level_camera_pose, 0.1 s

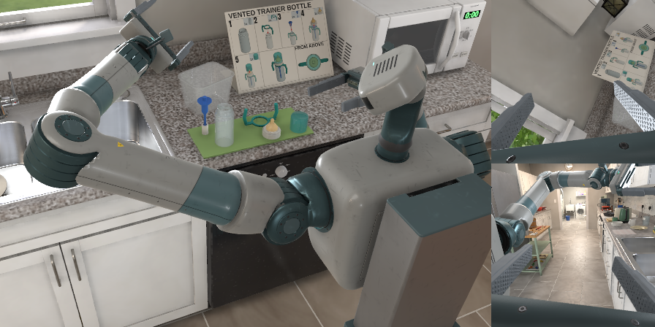R 238 687 1137, -85 7 -52, -50 20 84, 128. L -175 547 1242, 24 7 97, 67 71 -22, 128. Base. Camera 1008, 2 62 78, 100 -3 0
R559672534415507448450520584128 L456637561524507597567571478128 B500500500

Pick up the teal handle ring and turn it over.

R560672534415507448450520584128 L467640566534509594558576472128
